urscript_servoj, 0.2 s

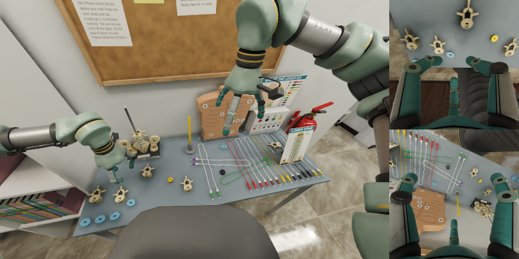R joints 110 32 -79 105 -117 134 118, 432 -133 1220, 0 0 -100, 0 100 0, 142, tips 0 -82 147, 71 41 147, -71 41 147. L joints 95 62 -103 129 -124 99 -13, 376 287 985, 0 1 -100, 64 -77 -1, 53, tips 0 35 147, 30 -17 147, -30 -17 147. Torso joints 430. Base. Camera 108 0 1470, 72 -1 -69, -2 -100 0
servoj([1.9164, 0.5602, -1.3723, 1.8319, -2.0497, 2.3474, 2.0549]) # right
rq_move(0) # right
set_thumb([0.000, -0.082, 0.147]) # right
set_index([0.071, 0.041, 0.147]) # right
set_middle([-0.071, 0.041, 0.147]) # right
servoj([1.6613, 1.0803, -1.8046, 2.2546, -2.1701, 1.7249, -0.2267]) # left
rq_move(160) # left
set_thumb([0.000, 0.035, 0.147]) # left
set_index([0.030, -0.017, 0.147]) # left
set_middle([-0.030, -0.017, 0.147]) # left
set_torso([0.430])
set_base([0.000, 0.000, 0.0000])

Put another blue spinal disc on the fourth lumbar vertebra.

servoj([1.5816, 1.0984, -1.9109, 2.3285, -2.2740, 1.5874, -0.5655]) # left
set_thumb([0.000, 0.034, 0.147]) # left
set_index([0.030, -0.018, 0.147]) # left
set_middle([-0.030, -0.018, 0.147]) # left
set_base([0.000, 0.000, 0.0004])
